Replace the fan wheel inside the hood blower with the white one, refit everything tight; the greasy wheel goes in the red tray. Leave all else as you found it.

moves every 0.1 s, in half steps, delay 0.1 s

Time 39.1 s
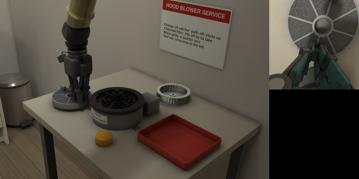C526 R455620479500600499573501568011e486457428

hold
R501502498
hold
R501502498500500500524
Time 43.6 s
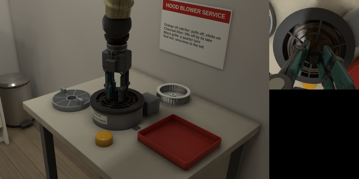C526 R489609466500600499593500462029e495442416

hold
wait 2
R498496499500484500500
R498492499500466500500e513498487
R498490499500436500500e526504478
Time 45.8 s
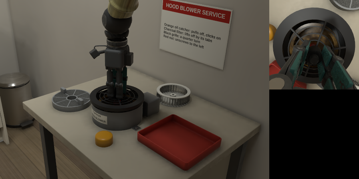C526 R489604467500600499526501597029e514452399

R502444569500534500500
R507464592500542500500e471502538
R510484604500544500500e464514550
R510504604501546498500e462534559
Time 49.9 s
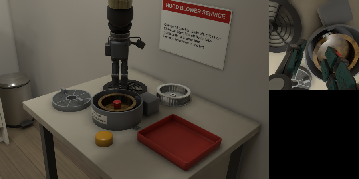C526 R490604481500600500492500400044e489443421

R494498448499582502500e495476493
R495498449499580502500e490476497
R496502455498564499500e485482503
R495508462498544499500e484490507
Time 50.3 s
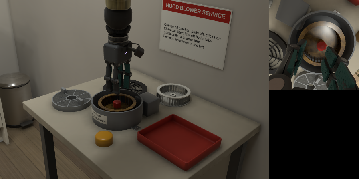C526 R489604470500600500437500422044e488437419

R497506479499522502500e491496505
Re496498502
hold
hold
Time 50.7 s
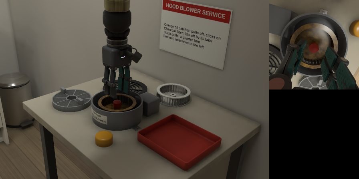C526 R489605466500600499427499432044e485435420

R500528500
R500558500
R499560502
R500540503
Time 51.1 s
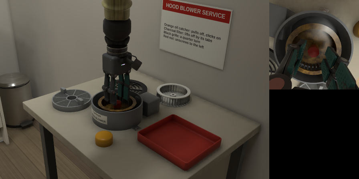C526 R489612466499600499427499432044e486441423

R498518499501500498500
hold
hold
R500500500500500500469
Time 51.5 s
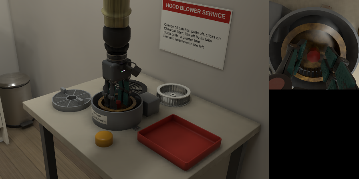C526 R489616466500600500427500432044e485445425

hold
R500500500
hold
hold
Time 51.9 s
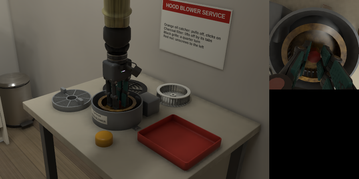C526 R489616466500600499427500432025e485445425

hold
R499494502500486500500
R499490502500464500500
R499490502500432500500
R498490499500404500500
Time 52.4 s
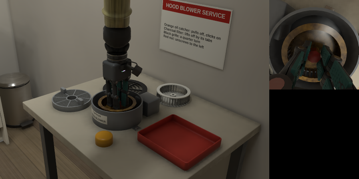C526 R489616466500600499435500424024e486445424

R498490499500390500500
R498490499500388500500
R498490499499390502500
R498490499499390502500e557520453
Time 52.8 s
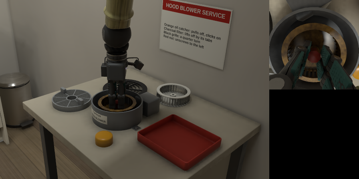C526 R489616466501600499507499400024e497448417

R498490499499390502500
R498490499500390500500
R498490499500392500500
R498490499499392502500e538522464
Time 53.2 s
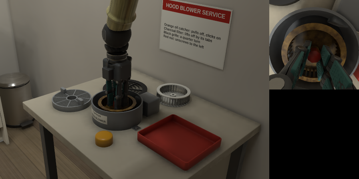C526 R489616467500600500579500438024e507454408

R498490499498392499500
R498490499498394499500
R501490498500396500500
R501490498500396500500
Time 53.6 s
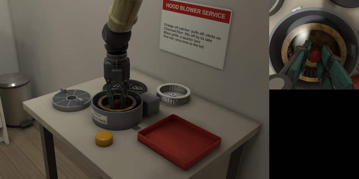C526 R489616467500600500599500515024e514460402

R501490498498396499500
R501490498498396499500
R501490498498396499500e522518474
R501490498498396499500
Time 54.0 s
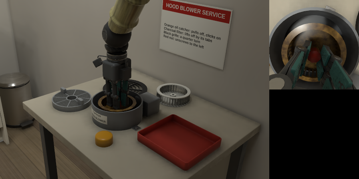C526 R488616467500600500559500581024e519464397

R501490498500396500500
R501490498500396500500
R501490498498398499500
R501492498498400499500
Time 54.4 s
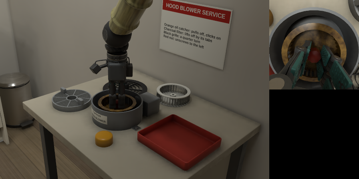C526 R488616466499600500484500599024e522469393

R501492498500400500500
R501492498501400498500
R501492498500404497500
R501492498500422500500
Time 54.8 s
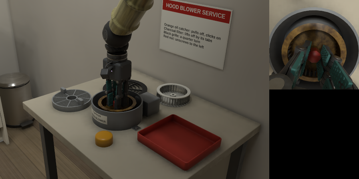C526 R488616466500600499415500553024e524471391

R501492498500444500500
R501492498501470498500
R500492500501490498500
hold
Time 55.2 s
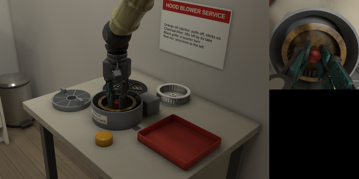C526 R488616466500600499402500521024e524472390

hold
R501492498500502500513
hold
R500494500
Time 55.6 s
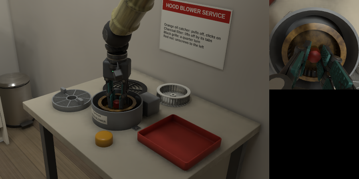C526 R489615466499600499402500520037e525471390

hold
R499502502498504499500
R497504500500516500500
R497506500501536498500
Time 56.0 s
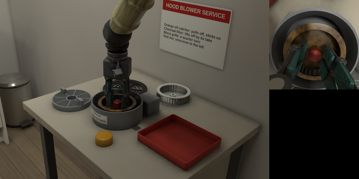C526 R489615467500600499402500521037e524471390

R498504499500566500500
R500500500500590500500
R501500498500600500500e492486509
R500498500500602500500
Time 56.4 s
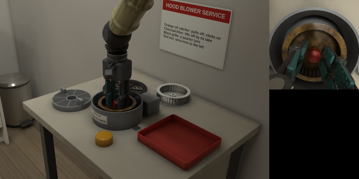C526 R489616466500600499422500563037e524471391

R497498500500600500500
R498500499500600500500
R500500500500602500500
R500498500500602500500
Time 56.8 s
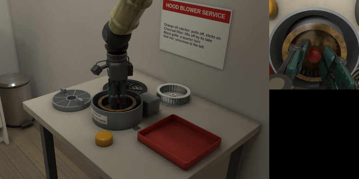C526 R489616466500600499487501599037e522469393

R500498500500600500500
R498498499500600500500
R499500502500602500500
R499500502500602500500e486484517
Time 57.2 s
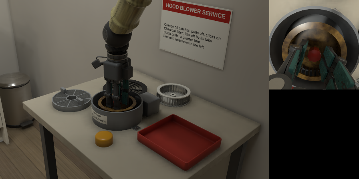C526 R489616466500600499567500574037e520466396

R500500500500602500500
R498498499500602500500
R498498499500602500500
R500498500500604500500
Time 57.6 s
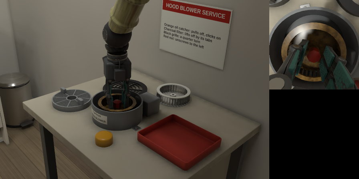C526 R489616466500600499599500516037e518463398

R499500502500604500500e475476524
R500500500500606500500
R499498502500606500500
R497498500500606500500
